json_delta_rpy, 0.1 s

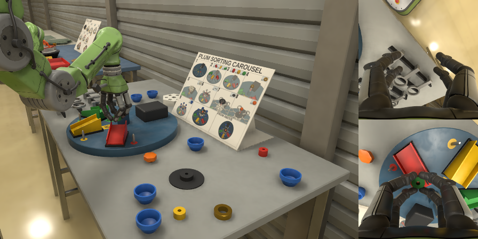R 361 50 107, 0 -1 -100, -50 87 -1, 2, tips 18 -9 144, 18 9 144, -18 9 144, -18 -9 144. L 184 483 103, 0 0 -100, -75 66 0, 72, tips 18 44 146, 18 -44 147, -18 -44 146, -18 44 147. Base. Camera 54 -868 489, 48 79 -39, 85 -52 0

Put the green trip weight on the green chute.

{"right": {"position": {"x": -9.6, "y": 26.6, "z": -0.2}, "grip": 0.00}}
